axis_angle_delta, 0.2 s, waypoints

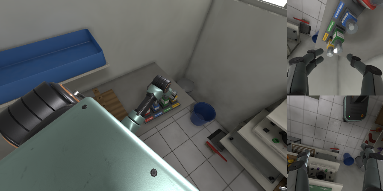R 376 -404 368, 0 0 -100, 0 100 0, 126, tips 0 -75 146, 12 74 147, -12 74 147. L 560 228 227, 47 3 -88, -10 100 -2, 59, tips 0 38 145, 12 -38 146, -12 -38 146. Base. Head 40 55. Camera 109 45 875, 44 37 -82, 64 -77 0

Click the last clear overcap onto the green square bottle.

right position: 0.0 0.0 0.0; index: 0.0 0.0 0.0; middle: 0.0 0.0 0.0
left position: -2.6 0.8 0.6; gripper: 5.9; thumb: 0.0 0.0 0.0; index: 0.0 0.0 0.0; middle: 0.0 0.0 0.0
head: -0.1 0.0
